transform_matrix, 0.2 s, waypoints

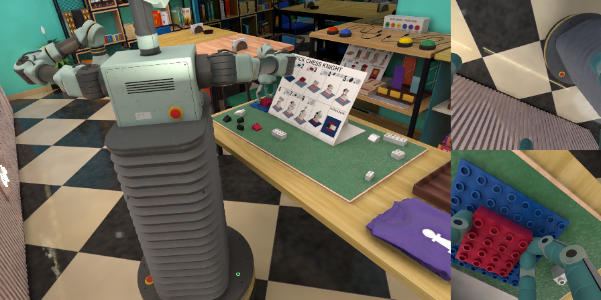R 584 -422 36, 1 -2 -100, 63 -77 2, 39, tips 0 -68 145, 5 6 146, -5 6 146. L 344 294 252, 0 0 -100, 0 -100 0, 142, tips 0 82 147, 71 -41 147, -71 -41 147. Base. Camera -985 -261 702, 85 5 -52, 0 -100 -10
right matrix: 0.773 0.635 0.009 0.584 0.635 -0.773 -0.019 -0.422 -0.006 0.020 -1.000 0.036; gripper: 0.039; thumb: 0.000 -0.068 0.145; index: 0.005 0.006 0.146; middle: -0.005 0.006 0.146
left matrix: 1.000 0.000 -0.002 0.344 0.000 -1.000 -0.001 0.294 -0.002 0.001 -1.000 0.252; gripper: 0.142; thumb: 0.000 0.082 0.147; index: 0.071 -0.041 0.147; middle: -0.071 -0.041 0.147
base: 0.000 0.000 0.000

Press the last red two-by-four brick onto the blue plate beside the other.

right matrix: 0.775 0.632 0.008 0.584 0.632 -0.775 -0.013 -0.422 -0.002 0.015 -1.000 0.035; gripper: 0.031; thumb: 0.000 -0.058 0.146; index: -0.003 0.000 0.141; middle: 0.004 0.000 0.141
left matrix: 1.000 0.000 0.000 0.344 0.000 -1.000 -0.001 0.295 0.000 0.001 -1.000 0.252
